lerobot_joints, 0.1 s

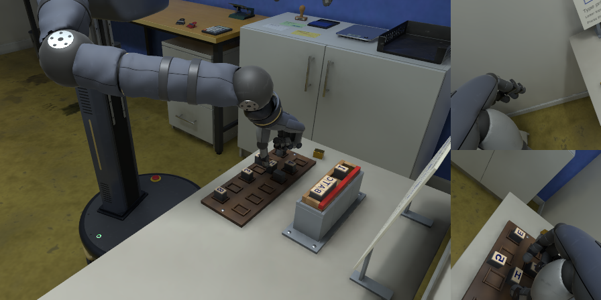R joints 50 46 -54 71 96 -65 -63, 580 -265 47, 0 1 -100, 30 95 1, 21, tips 14 22 124, 15 73 125, 6 43 74, -10 40 66, -21 39 60. L joints 88 18 -72 102 54 -101 74, 545 4 316, 0 0 -100, -100 0 0, 96, tips 15 12 123, 21 -106 124, 4 -106 125, -13 -107 122, -28 -104 102. Torso joints 721. Base. Camera 748 -896 481, -34 77 -54, 91 40 0
{"right_j1.pos": 49.8, "right_j2.pos": 45.5, "right_j3.pos": -54.3, "right_j4.pos": 71.4, "right_j5.pos": 95.8, "right_j6.pos": -65.4, "right_j7.pos": -62.8, "right_grip.pos": 22, "right_thumb_x.pos": 14.5, "right_thumb_y.pos": 22.0, "right_thumb_z.pos": 124.2, "right_index_x.pos": 15.3, "right_index_y.pos": 72.6, "right_index_z.pos": 125.1, "right_middle_x.pos": 6.3, "right_middle_y.pos": 43.4, "right_middle_z.pos": 73.8, "right_ring_x.pos": -9.9, "right_ring_y.pos": 40.3, "right_ring_z.pos": 65.8, "right_little_x.pos": -20.9, "right_little_y.pos": 38.8, "right_little_z.pos": 59.8, "left_j1.pos": 87.8, "left_j2.pos": 18.2, "left_j3.pos": -71.6, "left_j4.pos": 102.2, "left_j5.pos": 54.3, "left_j6.pos": -100.7, "left_j7.pos": 74.5, "left_grip.pos": 100, "left_thumb_x.pos": 15.1, "left_thumb_y.pos": 12.0, "left_thumb_z.pos": 123.1, "left_index_x.pos": 21.1, "left_index_y.pos": -105.7, "left_index_z.pos": 124.2, "left_middle_x.pos": 4.0, "left_middle_y.pos": -106.2, "left_middle_z.pos": 125.3, "left_ring_x.pos": -12.5, "left_ring_y.pos": -106.9, "left_ring_z.pos": 121.6, "left_little_x.pos": -28.1, "left_little_y.pos": -104.4, "left_little_z.pos": 102.2, "t1.pos": 721.3, "forward.pos": 0.0, "left.pos": 0.0, "turn_left.pos": 0.0}

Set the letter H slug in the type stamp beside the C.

{"right_j1.pos": 49.3, "right_j2.pos": 45.1, "right_j3.pos": -54.5, "right_j4.pos": 70.8, "right_j5.pos": 95.3, "right_j6.pos": -64.9, "right_j7.pos": -62.9, "right_grip.pos": 16, "right_thumb_x.pos": 15.5, "right_thumb_y.pos": 26.0, "right_thumb_z.pos": 124.2, "right_index_x.pos": 15.3, "right_index_y.pos": 69.1, "right_index_z.pos": 125.1, "right_middle_x.pos": 6.2, "right_middle_y.pos": 43.7, "right_middle_z.pos": 73.8, "right_ring_x.pos": -10.0, "right_ring_y.pos": 40.6, "right_ring_z.pos": 65.8, "right_little_x.pos": -20.8, "right_little_y.pos": 39.2, "right_little_z.pos": 59.5, "left_j1.pos": 87.8, "left_j2.pos": 18.2, "left_j3.pos": -71.6, "left_j4.pos": 102.2, "left_j5.pos": 54.3, "left_j6.pos": -100.6, "left_j7.pos": 74.5, "left_grip.pos": 100, "left_thumb_x.pos": 15.1, "left_thumb_y.pos": 12.0, "left_thumb_z.pos": 123.1, "left_index_x.pos": 21.1, "left_index_y.pos": -105.7, "left_index_z.pos": 124.2, "left_middle_x.pos": 4.0, "left_middle_y.pos": -106.2, "left_middle_z.pos": 125.3, "left_ring_x.pos": -12.5, "left_ring_y.pos": -106.9, "left_ring_z.pos": 121.6, "left_little_x.pos": -28.1, "left_little_y.pos": -104.4, "left_little_z.pos": 102.2, "t1.pos": 721.3, "forward.pos": 0.0, "left.pos": 0.0, "turn_left.pos": 0.0}
